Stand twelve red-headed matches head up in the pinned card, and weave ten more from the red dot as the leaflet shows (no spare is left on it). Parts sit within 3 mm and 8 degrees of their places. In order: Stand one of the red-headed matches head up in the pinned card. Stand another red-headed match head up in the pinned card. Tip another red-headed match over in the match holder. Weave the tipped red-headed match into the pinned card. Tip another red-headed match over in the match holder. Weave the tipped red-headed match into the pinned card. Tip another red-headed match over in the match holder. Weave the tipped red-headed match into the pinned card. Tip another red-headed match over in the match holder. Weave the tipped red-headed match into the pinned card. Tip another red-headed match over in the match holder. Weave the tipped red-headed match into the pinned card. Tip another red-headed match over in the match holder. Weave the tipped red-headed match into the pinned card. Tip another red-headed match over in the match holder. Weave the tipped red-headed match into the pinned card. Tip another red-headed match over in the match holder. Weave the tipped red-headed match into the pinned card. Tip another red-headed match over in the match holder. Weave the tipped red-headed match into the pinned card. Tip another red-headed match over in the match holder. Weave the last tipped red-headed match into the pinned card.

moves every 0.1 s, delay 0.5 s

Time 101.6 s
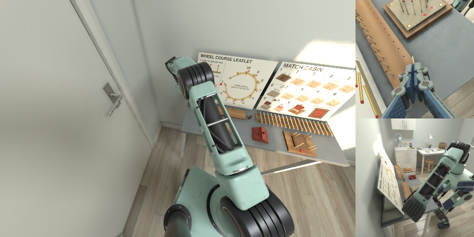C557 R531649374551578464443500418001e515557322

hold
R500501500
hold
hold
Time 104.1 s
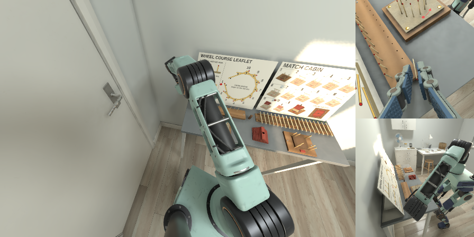C557 R531648373551578464443500418012e515555321

R501496497524533504500e505464480
R501496497522535505500
R501496497520536506500
R501497498518536508500
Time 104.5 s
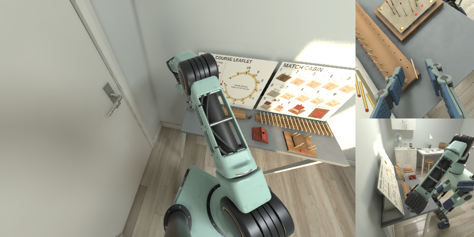C557 R531647372544584469427514433054e517544317

R502497499516536509500
R503498499513534509500
R504500499510530509500
R504504499507522507500
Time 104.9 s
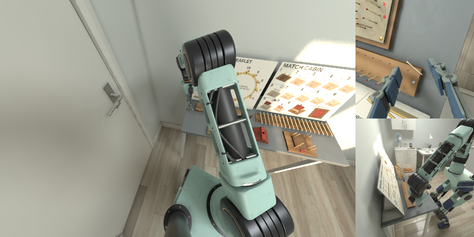C557 R532646371528594480405524479054e519533311

R504508499504515505500
R502509500502507503500
R501509499
R500506499
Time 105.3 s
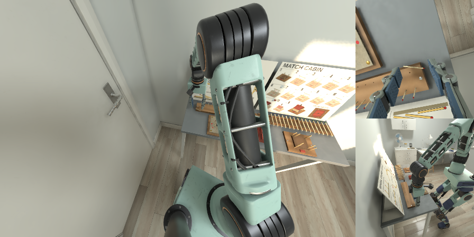C557 R532644370509599494407510537054e524523304

R500504500
hold
hold
hold
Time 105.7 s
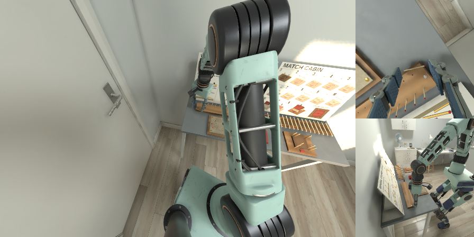C557 R534648370500600500419500559054e528521303

R500503500
R500506499
R500506499
R500504500
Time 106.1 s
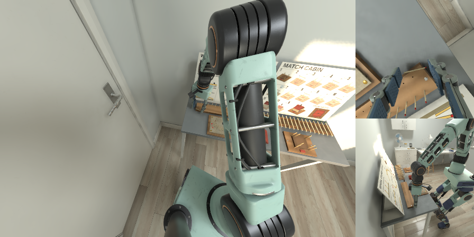C557 R534649370500600500419500559054e528521304

R500503500
R500503500
hold
hold
hold
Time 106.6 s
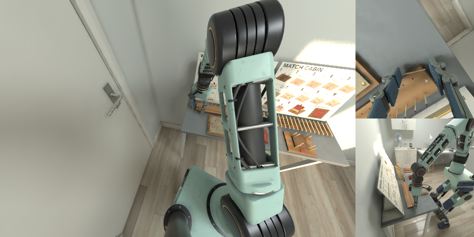C557 R534651370500600500419500559054e528522304

R500500500500500500488
hold
hold
hold
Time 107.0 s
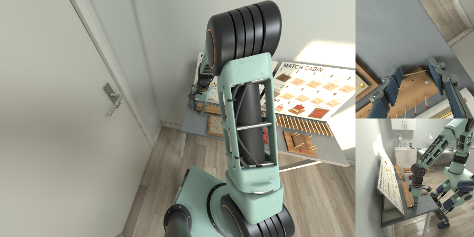C557 R534652370500600500419500559054e528523305

hold
hold
hold
hold
R500491500
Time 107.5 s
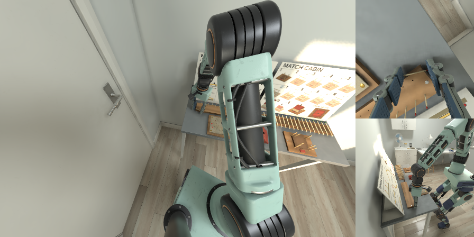C557 R534652370500600500419500559046e528523305

R500481500500502500500
R501470498500507500500
R504464494500512500500
R513473480500517500500
R523487466500522500500
R529497460499524500500
R529500459499523500500e505486479
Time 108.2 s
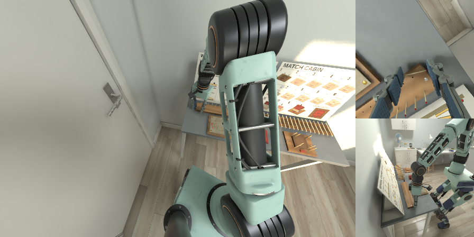C557 R534646370500600500421500561046e528519301

R527501462499520500500
R524501465499517500500
R520502473499512499500
R515504479499507499500
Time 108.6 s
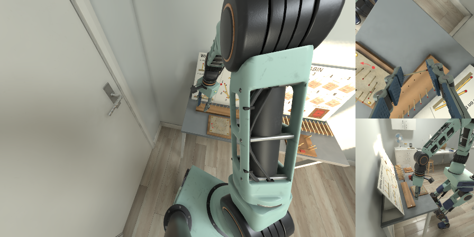C557 R542637359500600501441499581046e531510290

R508506487
R504507494500501500500
R501506499
R500504500
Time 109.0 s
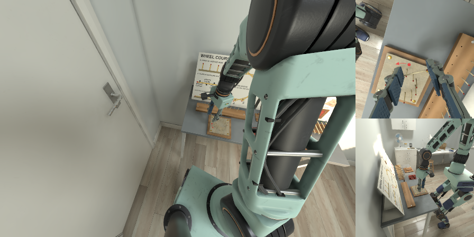C557 R553637343499600501466499594046e534505283

hold
hold
hold
R500501499
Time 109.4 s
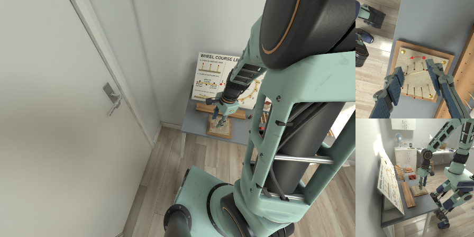C557 R557639338500600500471500596046e535505283

R500503499
R500505499
R500508500
R500511500
R500513500
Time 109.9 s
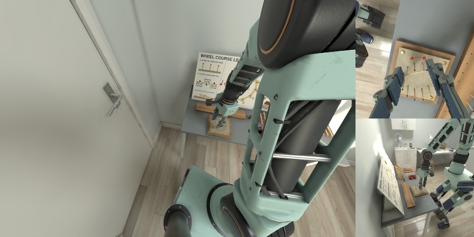C557 R557640338500600500471500596046e535505283

R500512500
R500511500
R500509500
R500507500
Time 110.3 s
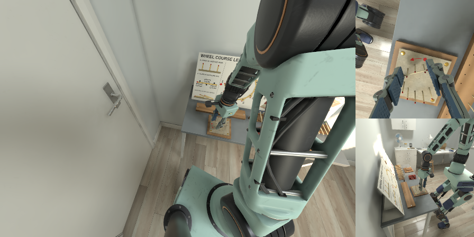C557 R557644338500600500471500596046e534506286

R500505500
R500503500
hold
hold
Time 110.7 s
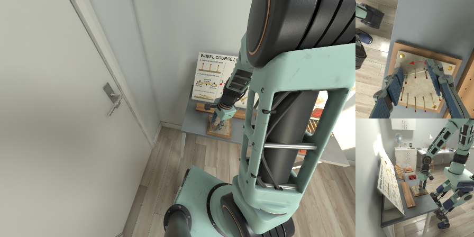C557 R557648338500600500471500596046e534508289

R500500500500499500510
R500500500500499500507
R501500501500500500500
hold
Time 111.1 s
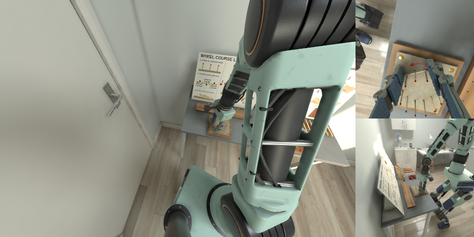C557 R557650338500600500471500596046e535509290

R500500500
hold
R500499500
R500494500
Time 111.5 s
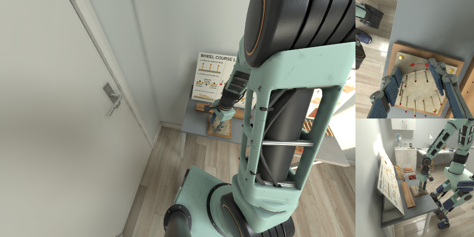C557 R557650338500600500470500595053e535509290

R500487500
R500481499
R500478500
R500481500
R500486500
R500493500
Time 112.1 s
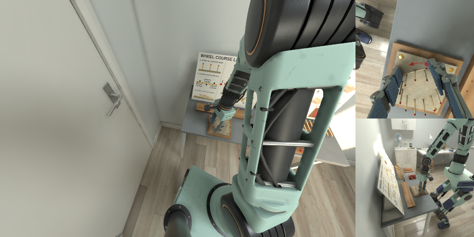C557 R557648338500600500470500595053e535508288

R500498500
hold
hold
R503493501500493502460
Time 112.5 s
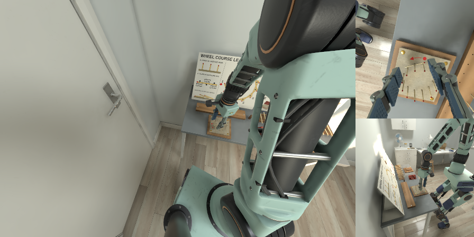C557 R557640338500600501470499595053e535504282

R508487503501485504460
R517487507503476507460
R523491511504467509467
R527496513506462510500
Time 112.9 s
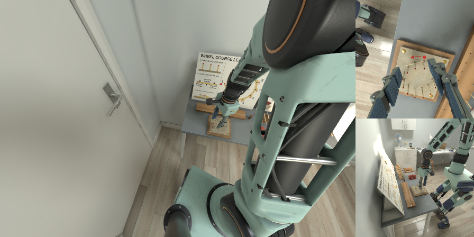C557 R557639338500600500470500595053e535504282

R527499512509460511500e531508514
R526501512511460511500
R526502512513460510500
R525502512515461509500
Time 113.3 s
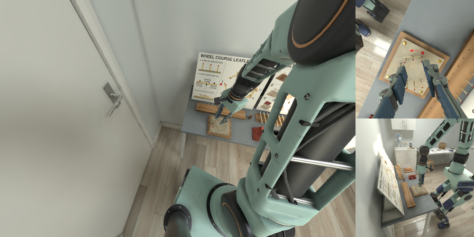C557 R563633341490599503439492579019e544503281

R525503513517460508500
R525504514519461508500
R525504515520462508500
R525504516522463508500
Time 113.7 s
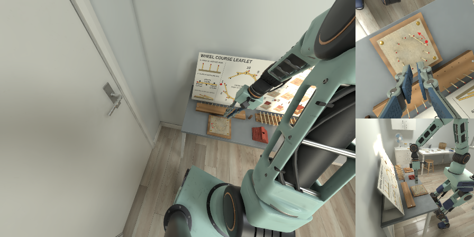C557 R574633346473596506410473535012e555506286

R524505518523465507500
R524505519525466507500
R524505520526467507500e538538507
R526508522527470506500e537543508
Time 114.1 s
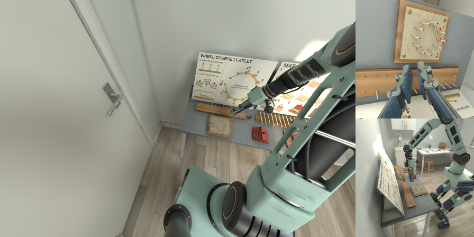C557 R586635353454588510416461464012e577517292

R524512521524476505500
R517517514516484503500
R509521508509492501500
R502517504504497500500
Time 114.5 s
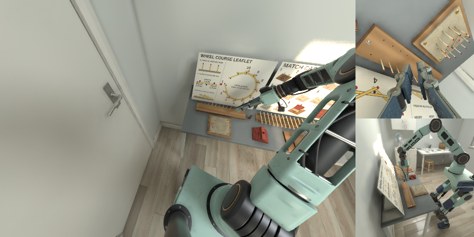C557 R597636362439578513453477415012e595532296

R501512501
R500507500
R500504500500501500500
hold
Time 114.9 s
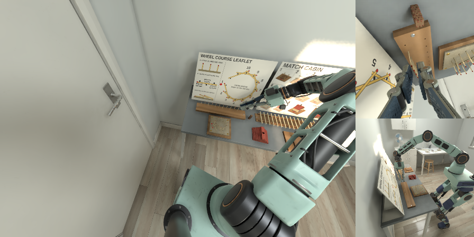C557 R605643368431571515478499402012e606549299

hold
hold
R500500500500500500488
hold
